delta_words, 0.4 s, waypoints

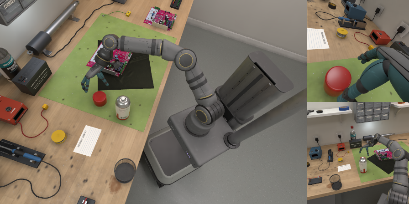R -151 732 468, 15 94 -31, -90 0 -43, 81, tips 13 -10 103, 18 89 104, 3 90 105. Camera 822, 13 86 49, 99 -15 0

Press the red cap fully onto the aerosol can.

R right 2 down 7 near 2 tipaway 0t500503501i500498501m500499500
